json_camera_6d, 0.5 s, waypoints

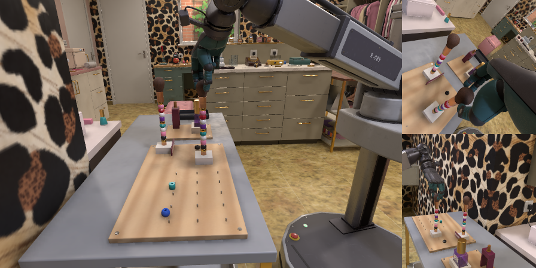R 5 -128 611, 2 94 35, -33 -32 88, 33, tips 15 23 122, 24 73 123, 6 71 123, -8 29 65, -17 31 57. Base. Camera 316, -2 -94 -35
{"arm": {"position": [0.005, -0.128, 0.611], "rotation": [-0.942, 0.138, -0.306, -0.335, -0.324, 0.885], "gripper": 0.033, "thumb": [0.015, 0.023, 0.122], "index": [0.024, 0.073, 0.123], "middle": [0.006, 0.071, 0.123], "ring": [-0.008, 0.029, 0.065], "little": [-0.017, 0.031, 0.057]}, "base": [0.000, 0.000, 0.000]}

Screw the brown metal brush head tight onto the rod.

{"arm": {"position": [0.006, -0.128, 0.613], "rotation": [-0.240, 0.347, -0.907, -0.971, -0.066, 0.231], "gripper": 0.038, "thumb": [0.015, 0.021, 0.122], "index": [0.024, 0.074, 0.123], "middle": [0.006, 0.074, 0.123], "ring": [-0.008, 0.030, 0.075], "little": [-0.018, 0.032, 0.066]}, "base": [0.000, 0.000, 0.000]}
